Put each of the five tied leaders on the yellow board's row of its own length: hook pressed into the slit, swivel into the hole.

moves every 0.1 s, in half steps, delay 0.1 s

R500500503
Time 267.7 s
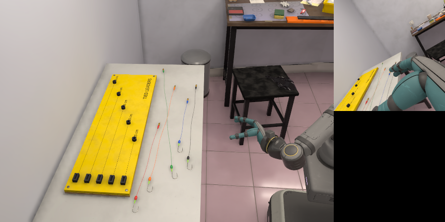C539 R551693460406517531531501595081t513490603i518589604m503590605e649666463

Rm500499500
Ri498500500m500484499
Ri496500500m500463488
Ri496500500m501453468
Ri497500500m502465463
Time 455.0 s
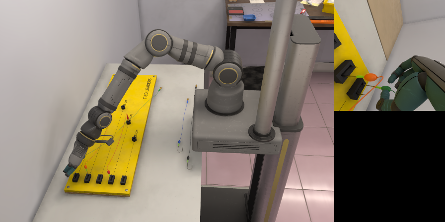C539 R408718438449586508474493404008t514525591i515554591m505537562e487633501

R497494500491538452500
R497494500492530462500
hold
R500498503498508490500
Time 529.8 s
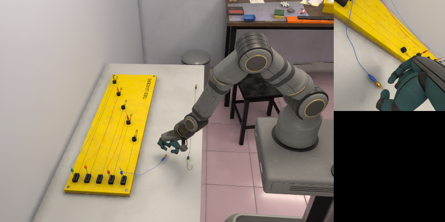C539 R493729469502600503413500549007t515525590i515554591m505536562e553614445

R469536495501502501500
R474536495
R483532498
R492524500
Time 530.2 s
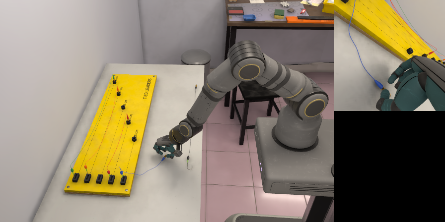C539 R489735468502600503413500550007t515525590i515554591m505536562e548619444

R499516501
hold
R500504500
hold
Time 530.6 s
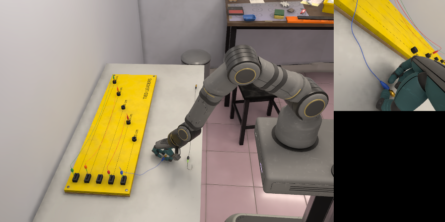C539 R488738468501600504413499550007t515525590i515553591m505536562e546622444

Ri500501501
hold
Ri500501502
Rt500504500i500496501
hold
Ri500496501
Ri500496501
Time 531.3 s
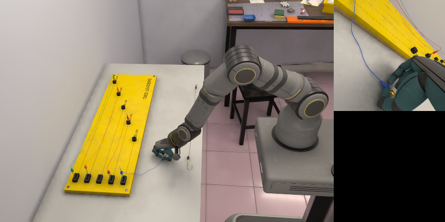C539 R488738468501600504413499550003t515528590i515550591m505536562e546622444

Rt500502501i500496501
Ri500496501
Rt500503500i500496501
Rt500499500i500500501
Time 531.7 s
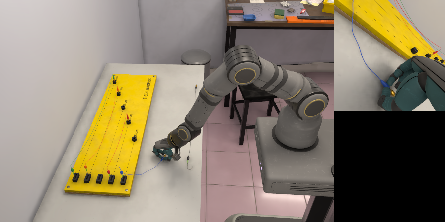C539 R488738468501600504413499550000t515530591i516547591m505536562e546622444

Rt500501499i500499499
Rt501503498i501498498m500500497
hold
R501500501i500497500
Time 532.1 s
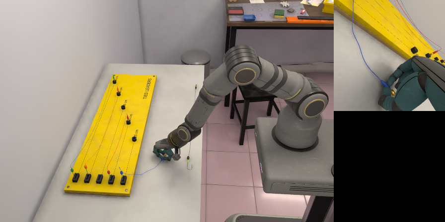C539 R488738468501600504413499550000t515530590i516546590m505536561e546622444

R500492500t500503499m500500497
R501484501
R500474500i501497499m500500497
R501464501
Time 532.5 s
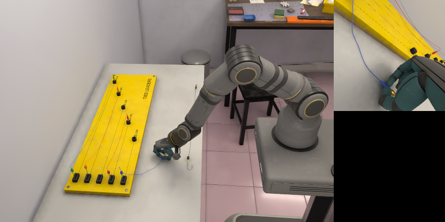C539 R488736468501600504413499550000t515531590i516545592m505536557e547621444

R500456503496502501500
R500450506493506504500t500504499i500496498m500501498
R496434510486512512500
R493410519478520517500
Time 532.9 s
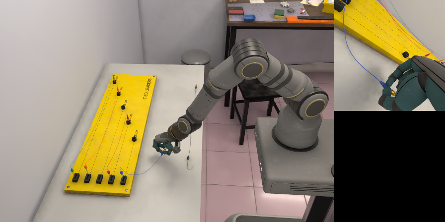C539 R488729468500600501414499552000t514531590i516545592m505537555e551617443

R486392531468526525500
R478386546464530529500
R464400563464530529500
R452424579467526526500
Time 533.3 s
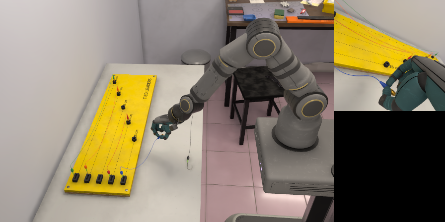C539 R485711473484598484423498564000t514531590i516545592m505537554e560607452

R448452583475522520500
R455476573483514514500
R468490547490508510500
R484498526
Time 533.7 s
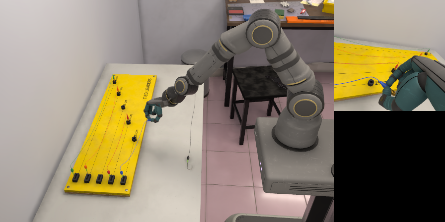C539 R476703485471592474432500573000t514531590i516545592m505537554e563606465

hold
hold
hold
hold
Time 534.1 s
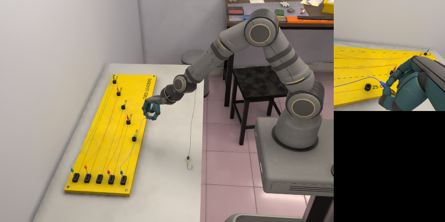C539 R475703487469591473432499574000t514531590i516545592m505537554e563607469

hold
hold
R500500497
Rt502503499i501496497
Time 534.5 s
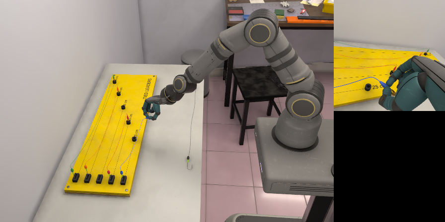C539 R475703487469591473432499574000t514531590i516545592m505537554e563607469

hold
hold
hold
hold
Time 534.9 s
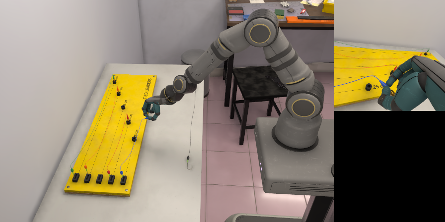C539 R475703487469591473432499574000t516531590i516545591m505537554e563607468

R492510503490500507500
R480520503479500519500
R463530504464500537500
R449530504452500553500
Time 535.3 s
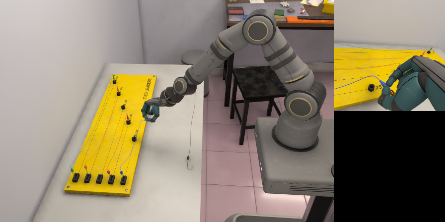C539 R473706487465588467432501574000t516531590i516545591m505537554e563609474

R436526505443500565500
R432522510441502568500e557726669
R438530513442504566500e559754618
R451544511449504559500
